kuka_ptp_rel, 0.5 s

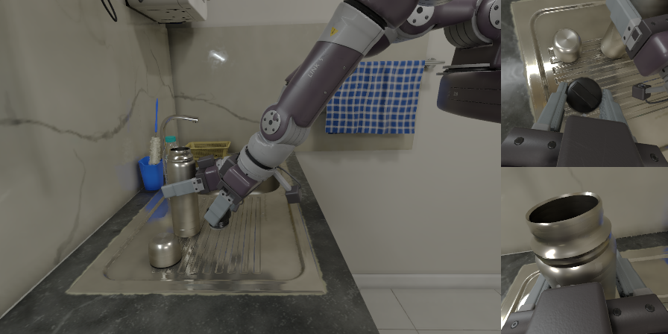R joints -2 87 19 47 0 -50 0, 736 -166 127, 97 4 -23, 4 -100 0, 70. L joints -23 52 54 38 -26 -2 26, 604 -46 115, 55 -25 -80, -41 -91 0, 48. Torso joints 906. Camera 521 457 364, 4 -95 -30, -100 -3 -3

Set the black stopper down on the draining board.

R: PTP_REL {A1 0.18, A2 0.01, A3 -0.26, A4 -0.10, A5 -0.25, A6 0.88, A7 0.40}
R: GRIP(59.9)
L: PTP_REL {A1 0.13, A2 16.45, A3 -5.14, A4 -10.70, A5 1.16, A6 -0.10, A7 -1.10}
L: GRIP(38.3)
